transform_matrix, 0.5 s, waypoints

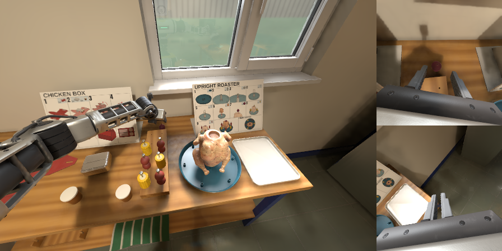R 395 -528 274, 55 -27 -79, -45 -89 0, 10. L 671 231 101, 59 -1 -81, -3 -100 -1, 57. Base. Head 6 41. Camera 124 9 556, 75 8 -66, 11 -99 0
right matrix: 0.706 -0.449 0.548 0.395 -0.356 -0.894 -0.273 -0.528 0.612 -0.002 -0.791 0.274; gripper: 0.010
left matrix: 0.809 -0.027 0.587 0.671 -0.025 -1.000 -0.012 0.231 0.587 -0.005 -0.810 0.101; gripper: 0.057
base: 0.000 0.000 0.000
head: 0.108 0.718

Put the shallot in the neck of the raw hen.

right matrix: 0.706 -0.449 0.548 0.395 -0.356 -0.894 -0.273 -0.527 0.612 -0.002 -0.791 0.275
left matrix: 0.809 0.000 0.588 0.700 -0.001 -1.000 0.000 0.237 0.588 0.000 -0.809 0.028
